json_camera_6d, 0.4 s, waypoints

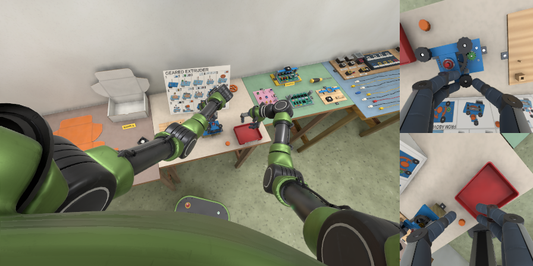R 274 -57 959, -19 35 92, 88 48 0, 36, tips 0 -27 145, 12 25 147, -12 26 147. L 47 -86 988, 4 45 89, -100 -3 6, 21, tips 0 19 143, 12 -20 146, -12 -18 145. Base. Head 13 63. Camera 964, 0 -45 -89
{"right": {"position": [0.274, -0.057, 0.959], "rotation": [0.437, -0.805, 0.401, 0.880, 0.475, -0.004], "gripper": 0.036, "thumb": [0.000, -0.027, 0.145], "index": [0.012, 0.025, 0.147], "middle": [-0.012, 0.026, 0.147]}, "left": {"position": [0.047, -0.086, 0.988], "rotation": [-0.057, 0.892, -0.448, -0.998, -0.034, 0.057], "gripper": 0.021, "thumb": [0.000, 0.019, 0.143], "index": [0.012, -0.020, 0.146], "middle": [-0.012, -0.018, 0.145]}, "base": [0.000, 0.000, 0.000], "head": [0.223, 1.104]}

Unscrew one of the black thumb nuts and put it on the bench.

{"right": {"position": [0.274, -0.057, 0.959], "rotation": [0.437, -0.805, 0.401, 0.880, 0.475, -0.004], "gripper": 0.036, "thumb": [0.000, -0.027, 0.145], "index": [0.012, 0.026, 0.147], "middle": [-0.012, 0.026, 0.147]}, "left": {"position": [0.046, -0.086, 0.988], "rotation": [-0.879, 0.428, -0.213, -0.477, -0.776, 0.412], "gripper": 0.019, "thumb": [0.000, 0.017, 0.143], "index": [0.012, -0.020, 0.146], "middle": [-0.012, -0.018, 0.145]}, "base": [0.000, 0.000, 0.000], "head": [0.223, 1.104]}
